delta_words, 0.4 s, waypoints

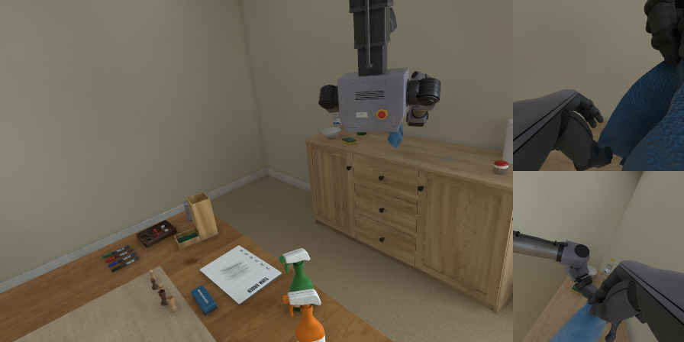R 824 578 2094, -36 92 12, -42 -28 86, 0, tips 14 40 125, 21 51 126, 5 46 124, -12 43 56, -28 40 51. L 851 719 2158, 57 69 -44, -72 18 -67, 42, tips 15 -18 124, 23 -75 125, 5 -75 125, -11 -40 66, -27 -38 59. Base. Camera 1737, -6 39 92, 99 16 0

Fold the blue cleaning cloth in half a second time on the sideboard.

R right 0t506534483i498481491m500487492r500500500l500499500 L right 0 close 5t499496500i500503500m500502501r500500499l500500500 B500500500
